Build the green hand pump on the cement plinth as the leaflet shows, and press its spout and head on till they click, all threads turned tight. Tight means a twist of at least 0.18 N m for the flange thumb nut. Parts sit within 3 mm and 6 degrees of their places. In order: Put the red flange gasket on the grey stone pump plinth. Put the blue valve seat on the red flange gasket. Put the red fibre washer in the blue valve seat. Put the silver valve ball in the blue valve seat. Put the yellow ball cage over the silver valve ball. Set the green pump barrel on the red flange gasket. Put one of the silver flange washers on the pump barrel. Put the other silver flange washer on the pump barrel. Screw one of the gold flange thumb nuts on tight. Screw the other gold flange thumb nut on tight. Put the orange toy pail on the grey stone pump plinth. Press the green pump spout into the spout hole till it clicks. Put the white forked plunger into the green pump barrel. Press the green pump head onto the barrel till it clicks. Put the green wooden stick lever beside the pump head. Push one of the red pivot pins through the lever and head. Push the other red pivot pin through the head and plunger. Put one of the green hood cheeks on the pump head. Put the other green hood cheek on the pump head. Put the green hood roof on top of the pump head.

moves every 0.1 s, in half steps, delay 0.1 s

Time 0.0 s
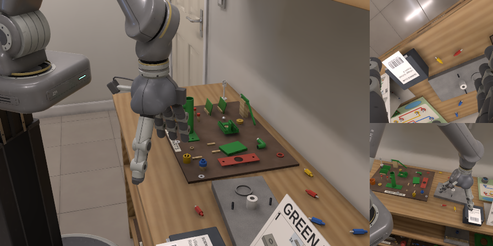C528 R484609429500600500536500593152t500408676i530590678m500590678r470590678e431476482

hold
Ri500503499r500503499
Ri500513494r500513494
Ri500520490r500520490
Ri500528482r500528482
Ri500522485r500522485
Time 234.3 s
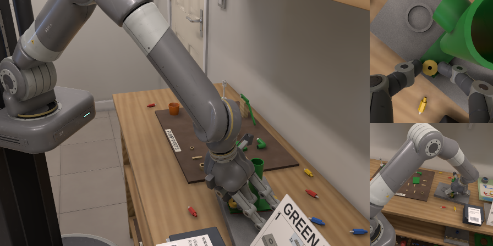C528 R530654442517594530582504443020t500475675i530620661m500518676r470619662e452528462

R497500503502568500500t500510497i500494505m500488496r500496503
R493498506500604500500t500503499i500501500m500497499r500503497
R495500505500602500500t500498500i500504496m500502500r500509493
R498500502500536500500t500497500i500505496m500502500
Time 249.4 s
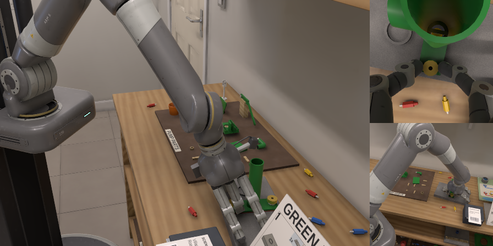C528 R529654443533594512521505402025t500474675i530622659m500521677r470621660e448519473

Rt500500501
Rt500501500
R500500502498480498500r500502498
R502502500491438498500
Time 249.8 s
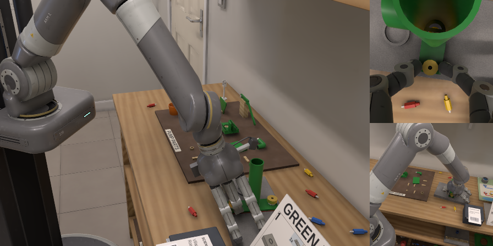C528 R529654443532594513527504404025t500473676i530623659m500521677r470620661e448519472

R503502497491408496500m500501500e505526456
R505502497495398497500
R504500499500416500500t500504500i500502498m500498501r500506495
R502500498500458500500t500501500
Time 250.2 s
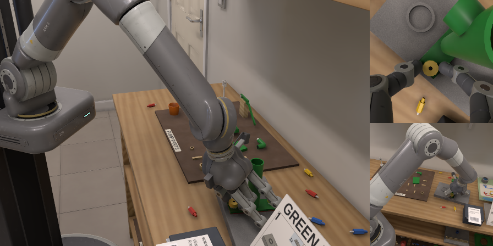C528 R530654442520594527582499443025t500474676i530623659m500522677r470619662e450526462

Rt500499500
Rt500508498i500499501m500490497r500502498
Rt500518493i500493506m500476489r500497503
Rt500527488m500463480r500493506
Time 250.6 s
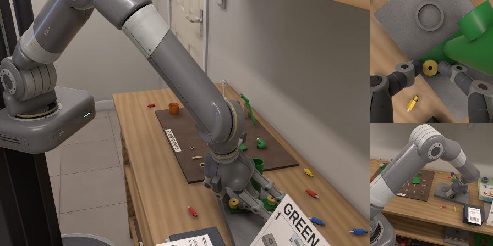C528 R530654442519594528584499446020t500476675i530623659m500518677r470622660e450527461

R500500500500516500500i500492506m500465481r500491507
R498500500500546500500t500526489i500492506m500464481r500491507
R497498503500568500500i500492506r500492506
R497498503500576500500t500524490i500492505m500466483r500492505
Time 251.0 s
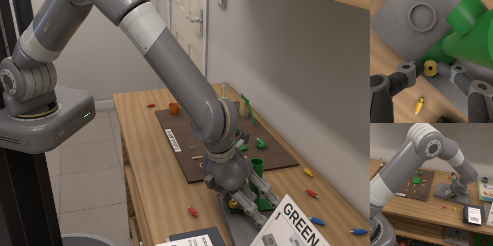C528 R530654442527594521565499424018t500477675i530613666m500518677r470612667e449523466

R498500502500578500500t500519493i500492505m500472487
R499502504500578500500i500492505
R498500502500564500500t500510497i500498502m500484494r500501500
R500500500500532500500t500501500i500504498m500498500r500503499
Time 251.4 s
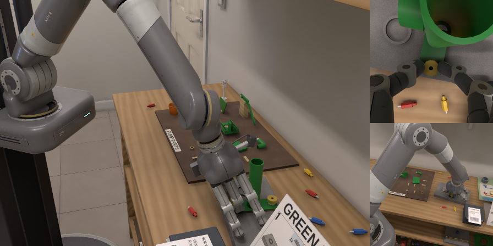C528 R529654443534594505516499401019t500477675i530605672m500520678r470607671e449518477

Rt500499500m500501500
R498502498500502500500t500498500m500502500
Rt500498499
Rt500499499i500501499
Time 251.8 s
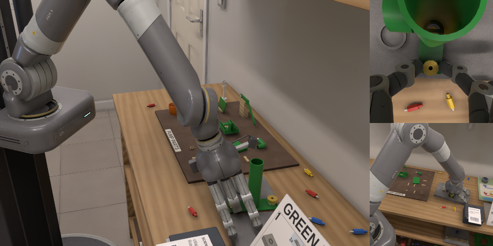C528 R529654443534594504512499401025t500474675i530609669m500522678r470607671e449518478

Rm500501499
hold
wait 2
R502500498500464500500
R502500498500428500500
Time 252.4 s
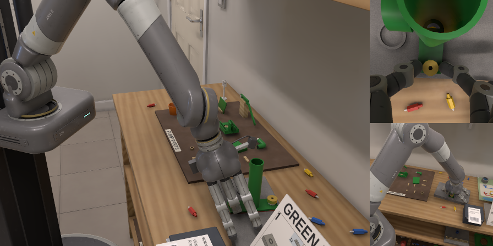C528 R529654443534594505516499401026t500473675i530610668m500523677r470607671e448518475

R503500493500416500500t500502500i500501499r500503498
R503498495500414500500t500500501i500507495m500502501r500510493
R503498497500416500500i500509493
R503500495502424502500t500497501i500513489m500498501r500515488
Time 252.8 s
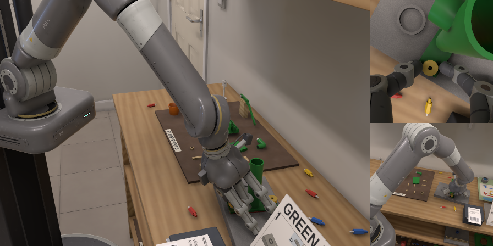C528 R530654442525594523572498430027t500474675i530613666m500524677r470612668e449525463

R502502498502452502500i500510492m500496501
R502502500m500495500
R499502504500498500500t500504499i500502499m500496498r500503497
Rt500513496i500496503m500484493r500498501
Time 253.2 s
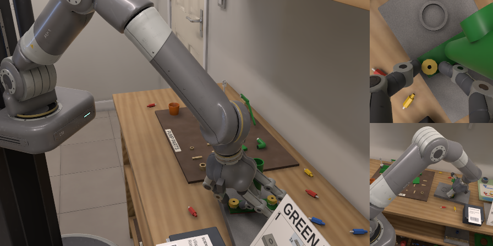C528 R530654442516594530589499454026t500472676i530625657m500520678r470624658e451528460

R500502500t500523492i500493506m500471486r500494505
Rt500523491i500493506m500468484r500492506
Rt500519493i500492506m500473488r500492506
R500498500500508500500t500521492i500492506m500470485r500492506
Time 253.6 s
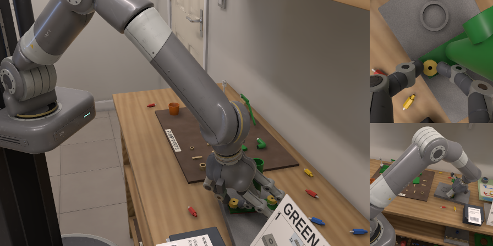C528 R530654442516594530589499454018t500476675i530619662m500518676r470617663e451528459

R498498500500542500500t500523490i500492506m500466482r500492505
R497498503500578500500t500525489i500492505m500464481r500492505
R497498503500596500500i500492505r500492505
R494500501500592500500t500519493i500495503m500472487r500495503
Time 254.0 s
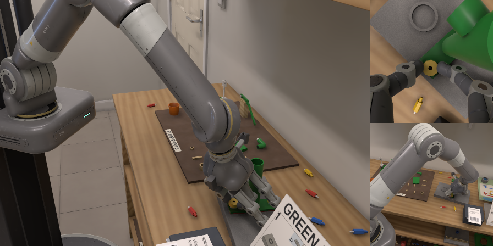C528 R530654443526594522564500424018t500477674i530608669m500518677r470608669e449522467

R493500497498558500500t500505498i500502499m500490496r500501499
Rt500497501i500506497m500500499r500505497
Rt500496501m500501500
R496500499500500500500
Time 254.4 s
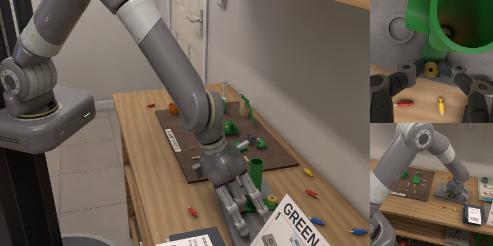C528 R530654443532594511534499406021t500476675i530610669m500520677r470608669e448519472

Rm500501500
R500500500t500499500
hold
hold
Ri500501499m500501500r500501499
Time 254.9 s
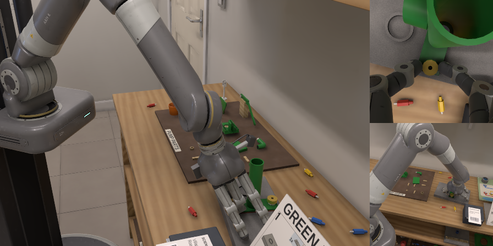C528 R530654442532594511534499406024t500473675i530612668m500521677r470610668e448519472

Ri500506495m500503500r500507495
R500500500500494500500i500508494m500504501r500511492
R502502498500464500500t500499501i500510492r500511492
R501502496500432500500i500508493r500508494
R503502495500418500500r500505496
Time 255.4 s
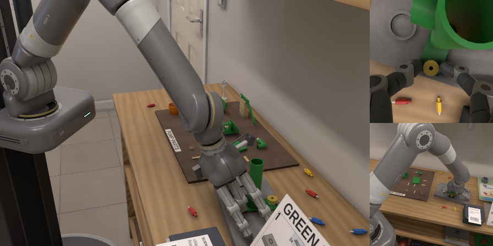C528 R530654443530594516551499414028t500473675i530621661m500524678r470621660e448522467

R503500497502420500500t500504500i500504496
R502500502502450500500t500505500r500501499
Rt500505500
R500502502t500502499m500497499
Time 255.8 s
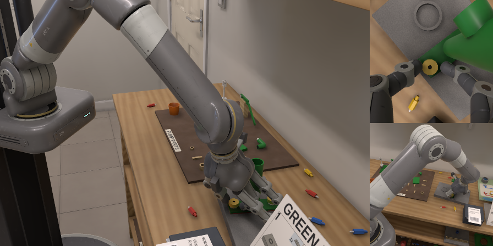C528 R530654442520594528584499446027t500474676i530620661m500525678r470624657e450527460

Rt500510496i500502498m500484495r500497503
Rt500519492i500499501m500470488r500493506
Rt500526488i500495504m500464482r500493506
Ri500493505m500467483r500492506
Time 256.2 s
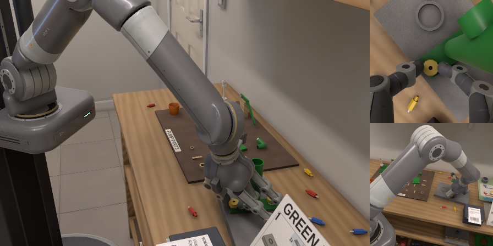C528 R530654442520594528584499446018t500477675i530618663m500518676r470620661e450527460

R500498500500506500500t500527489i500493505m500466483r500492506
R498498500500542500500t500526489i500493505r500492506
R498498502500582500500i500492505r500492505
R497500505500600500500m500465482r500492505
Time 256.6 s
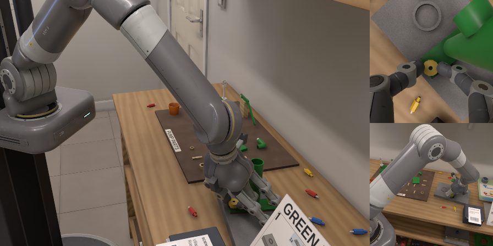C528 R530654442525594524571499429018t500477675i530610669m500519676r470612668e448523465

R499500504500598500500t500521492i500497502m500470486r500495503
R508500507500564500500t500508497i500502499m500489496r500502499
Rt500499500i500504497m500502500r500505497
R511502502498506498500t500497500m500503500
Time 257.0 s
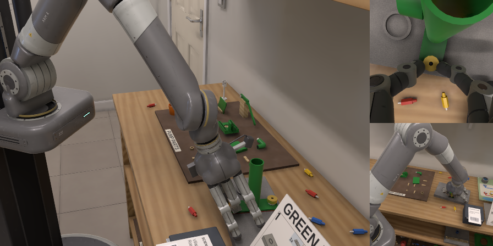C528 R528654442533594507523500403018t500477675i530607671m500519677r470607670e448518474

R506500501
R502500500500500500500i500502499
hold
hold
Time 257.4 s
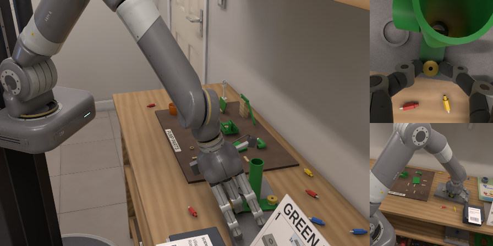C528 R530654443534594507522499402024t500474675i530610669m500521677r470610668e448518474

hold
R502500500500458500500
R502500498500418500500e502524444
R503502493500402500500
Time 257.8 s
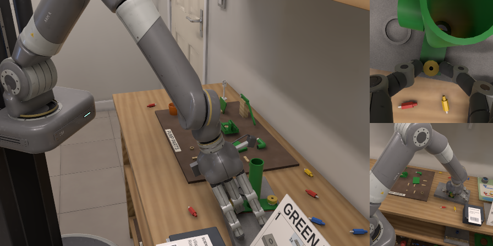C528 R530654443531594513542499409025t500474675i530610669m500522677r470611668e448521469

R503500497500402500500t500498501i500515488m500499501r500514489
R502500498502436500500m500498501
Rm500498501
Rt500508498i500502498m500489497r500503497
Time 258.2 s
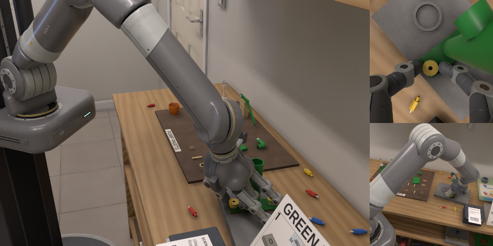C528 R530654442520594528584499446025t500473676i530622659m500521677r470622659e450526460

R500502502500500502500t500519493i500495504m500475489r500497503
Rt500528488i500493506m500462479r500492506
R498500500500506500500t500525489i500492506m500464480r500492506
R497500503500544500500t500525489i500492506m500464481r500492506
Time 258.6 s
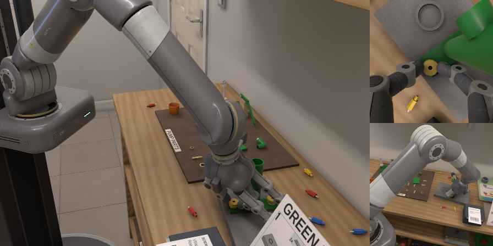C528 R530654442519594529584499446017t500477675i530619662m500518676r470619662e450526461

R497500503500586500500i500492506r500492506
R497500505500600500500i500492505r500492505
R497500503500598500500i500492505r500492505
R492502500498574500500t500511496i500498501m500480491r500499501
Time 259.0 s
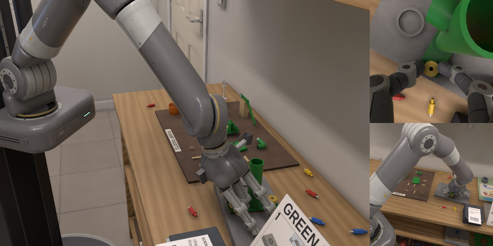C528 R531654443532594513539500408016t500479674i530609669m500519677r470609669e448519473

R489502496498536500500t500498501i500505497m500500499r500505497
Rt500496501m500501500
R491502496500502502500t500495500m500502499
Rm500501500
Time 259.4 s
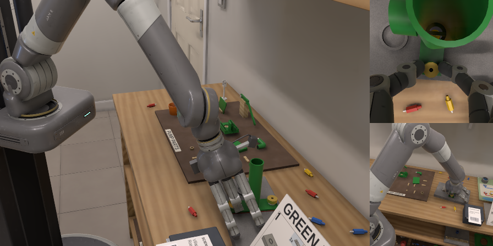C528 R530654443535594504515499401022t500476675i530612667m500520677r470612667e448517476

hold
hold
Rt500500501i500506496m500503501r500506496
Rm500503500
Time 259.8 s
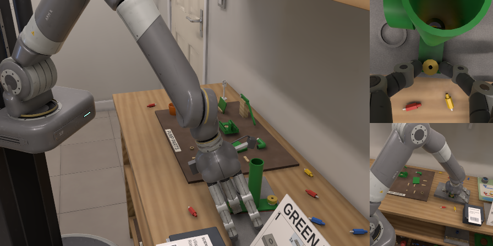C528 R529654443534594504515499401025t500474674i530614666m500522677r470614666e448517476

Rt500500501i500507495r500506495
Rt500499501i500505495m500502500r500505496
R502500500500482500500i500505496r500505496
R503498497500448500500i500505496r500506494
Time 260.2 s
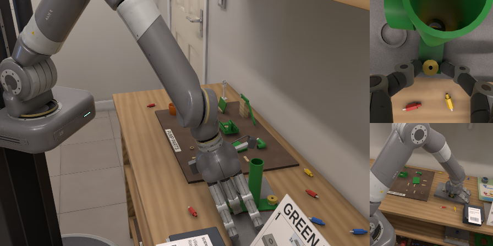C528 R529654443534594506520499402028t500473676i530619662m500525678r470620662e448518475

R503498495502426502500r500505496
R503500493502420500500i500504496
R503500497500418500500i500502498
R503500497500418500500
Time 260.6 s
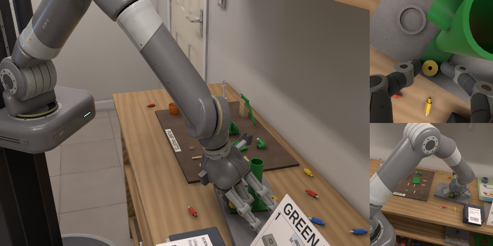C528 R530654442524594524572499430029t500473676i530623658m500525678r470624657e449524463

R503500497502438500500t500505500m500496500
R502502498502472500500
Rt500500501
Rt500499500m500496501
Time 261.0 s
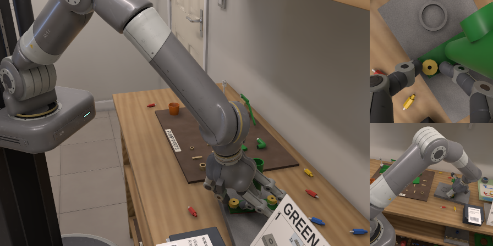C528 R530654442517594530589499453024t500474676i530624657m500522678r470624657e451528459

Rt500507497i500498501m500492497r500498502
R500500500500500502500t500517493i500493505m500479491r500495504
Rt500525490i500493506m500469484r500493506
Rt500518493i500492506m500477489r500493506
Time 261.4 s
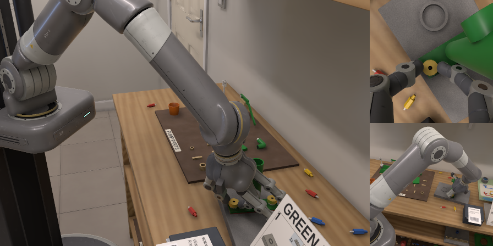C528 R530654442516594530588500453019t500476675i530619661m500518676r470620661e451528459

R498498500500520498500t500518494i500492506m500477491r500492506
R498498500500556500500t500520492i500492506m500473488r500492506
R497498503500582500500t500523491i500492505m500470486r500492506
R497500505498588500500t500525489i500492505m500466482r500492505
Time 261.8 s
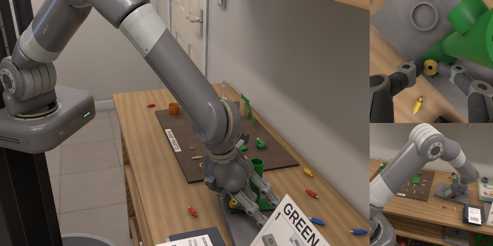C528 R530654442526594523566500425018t500477675i530610668m500518677r470612668e448523464

R498500502498570500500t500513496i500498501m500482493r500498502
R502500502500534500500t500499500i500505497m500499499r500504497
Rt500498500m500501500r500506496
Rt500497500m500503500
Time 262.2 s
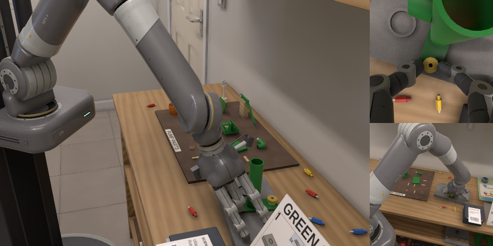C528 R529654442531594513539500408022t500474676i530611668m500519677r470612668e448519470

hold
hold
hold
hold
R500502500500464498500
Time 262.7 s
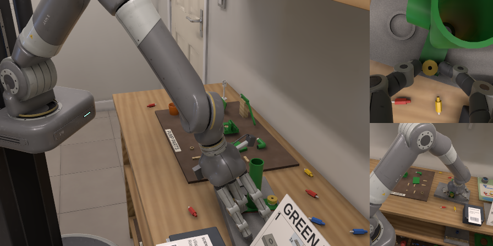C528 R530654442531594513539500408025t500473676i530612667m500521677r470613667e448520470

R502502498500432498500t500504500i500513490m500498501r500512490
R501502496500450500500m500502501
Rt500504500
R500500502500498500500t500509497i500500499m500488496r500501499
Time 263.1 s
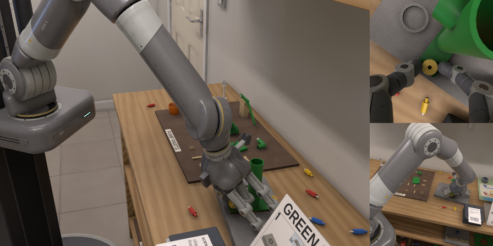C528 R530654442526594522567499426023t500474676i530623659m500521677r470622659e448523464

R500502500t500518493i500496504m500473488r500494505
Rt500525488i500493506m500462480r500493506
R500500500500504500500i500492506m500464481r500492506
R500500500500526500500t500525489i500492506m500463481r500492506
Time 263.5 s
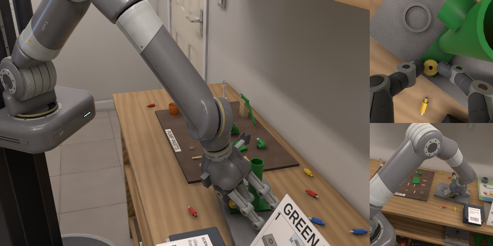C528 R530654442526594522567499426018t500477675i530619662m500518677r470618663e448523464

R498500502500550500500i500492506r500492506
R498500502500562500500i500492505r500492505
R501502504500560498500t500519493i500495503m500470486r500495503
R505500505500538498500t500506498i500501499m500490497r500501499
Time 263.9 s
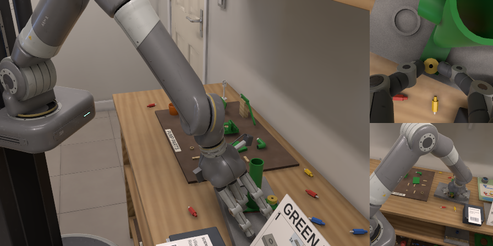C528 R528654442532594512537500407017t500478674i530609669m500517677r470608669e447519471

Rt500499500i500506496m500503500r500506496
R511502502500504498500t500498500m500503500
Rt500498499m500504500
hold
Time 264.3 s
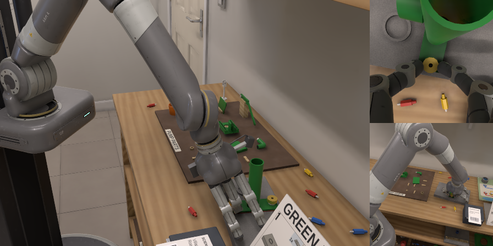C528 R529654443534594509527499404022t500475675i530613666m500520677r470613667e447518473

hold
hold
hold
R494484499
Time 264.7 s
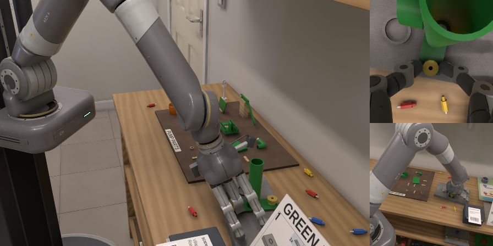C528 R529654443534594508527499404025t500474674i530614666m500522677r470613666e448518473

R489470498
R489476498t500500501i500502499m500502500r500502499
R496492501i500506495r500506495
Rt500499502i500508494m500503501r500508494
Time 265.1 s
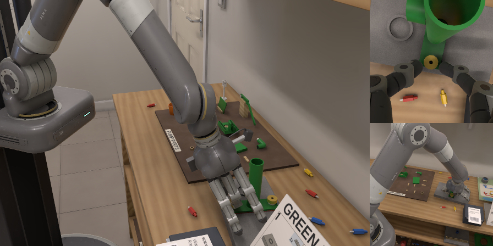C528 R528650442534594508526499404026t500474675i530616664m500523677r470615665e445516474

Rt500499501i500507494r500508493
R498500500t500499501i500506495r500506495
hold
Rt500499500i500505496m500501500r500505496
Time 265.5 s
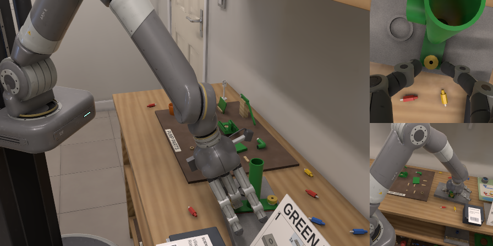C528 R528650442534594508526499404029t500473676i530621660m500525678r470621661e445516474

Rt500490504m500510503
Rt500469507i500503497m500530506
Rt500449504m500551503r500501499
Rt500444497m500554497
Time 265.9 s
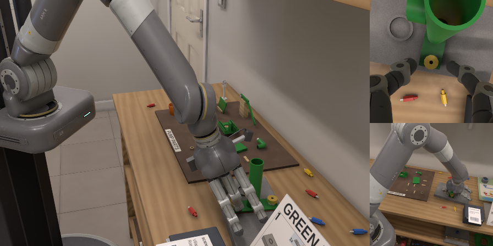C528 R528650442534594508527499404079t500449682i530625657m500552684r470625657e445516474

Rm500539494
Rt500476494
hold
hold
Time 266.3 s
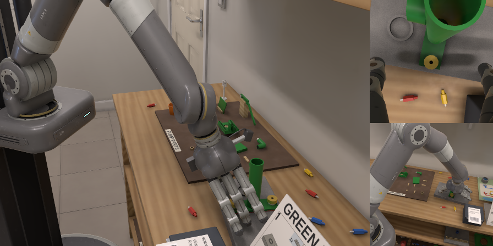C528 R528650442534594508527499404152t500409677i530625657m500590678r470625657e445516474

R491490514499500504500t500503499m500496500
R482482531497500507500t500511499m500488500
R476478548496500511500t500511499
R473480563497502515500t500509499m500490500
